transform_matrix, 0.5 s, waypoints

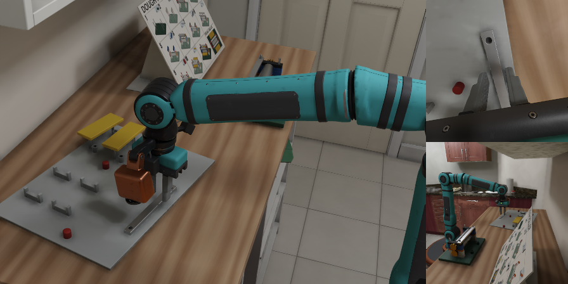R 624 131 37, 0 0 -100, -100 -2 0, 26. Camera 91 934 807, 38 -74 -55, -87 -49 6
matrix: 0.023 -1.000 0.002 0.624 -1.000 -0.023 -0.001 0.131 0.001 -0.002 -1.000 0.037; gripper: 0.026

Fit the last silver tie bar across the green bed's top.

matrix: 0.014 -1.000 0.000 0.624 -1.000 -0.014 -0.001 0.129 0.001 0.000 -1.000 0.020
